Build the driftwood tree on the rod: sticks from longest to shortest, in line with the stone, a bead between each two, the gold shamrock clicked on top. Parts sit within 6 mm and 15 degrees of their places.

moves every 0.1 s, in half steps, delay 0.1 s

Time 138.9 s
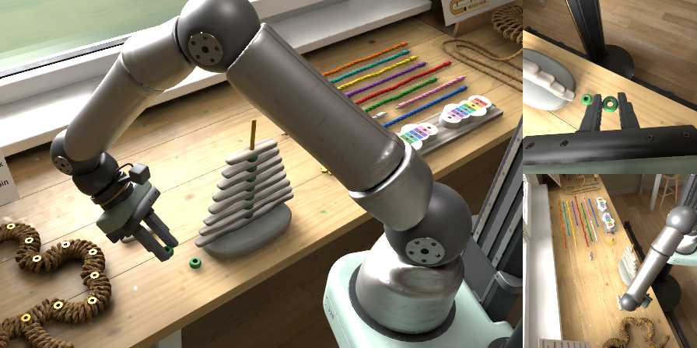C541 R473692424566573484476500403022e493583414

R537430539500460500500
R537430539500462500500
R537428539501462498500
R537428539501462498500
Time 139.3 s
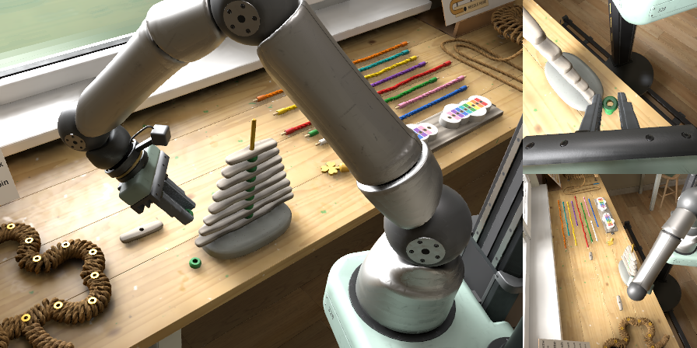C541 R482677433568573504505500400022e504571410

R537426539501462498500
R539424539501462498500
R539424541500462500500
R538426543500462500500
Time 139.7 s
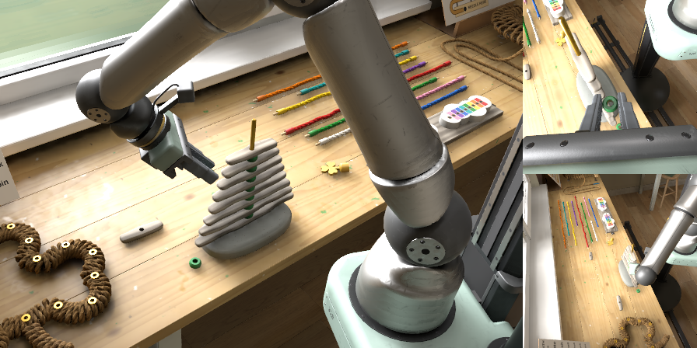C541 R489662440565573521531500405022e515562407

R538430543500462500500
R535434540502462499500
R530442535502466499500
R524454527500472500500
